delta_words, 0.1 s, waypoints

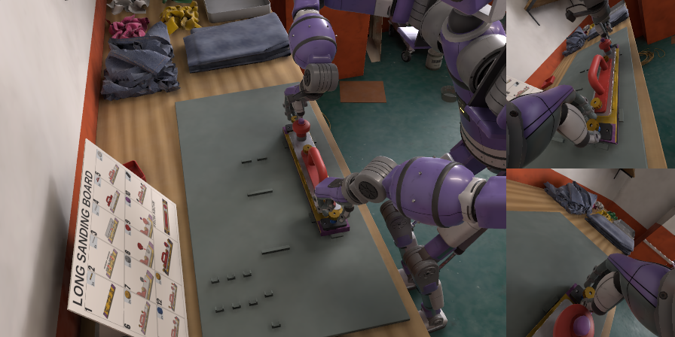R 64 852 1072, -1 100 0, -41 0 91, 21, tips 16 29 124, 24 64 126, 6 66 125, -10 43 56. L 131 852 715, 0 100 0, 70 0 -72, 21, tips 16 -27 125, 24 -63 125, 6 -64 125, -10 -43 56. Base. Camera 915, -5 70 72, 100 7 0

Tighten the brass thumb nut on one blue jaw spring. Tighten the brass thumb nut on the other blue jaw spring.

R right 1 ccw 13 open 5t500497500i500504500m500504500r500499500 L right 0 ccw 13 open 5t500503500i500496500m500496500r500501500 B499500500
